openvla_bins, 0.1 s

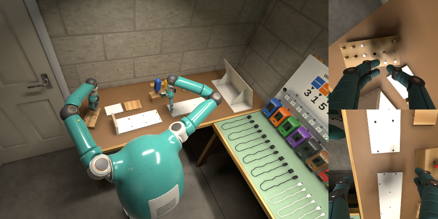R 23 -49 1431, -12 62 77, -38 -75 54, 126, tips 0 -78 143, 12 77 145, -12 77 145. L -509 -16 1413, -16 65 74, 24 -70 67, 14, tips 0 16 146, 12 -15 147, -12 -15 146. Base. Camera 1234, 12 -63 -77

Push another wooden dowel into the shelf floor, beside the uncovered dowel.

128 128 128 128 128 128 255 128 128 128 128 128 128 128 128 128 125 132 133 128 128 128 28 128 128 128 128 128 128 128 128 128 128 128 128
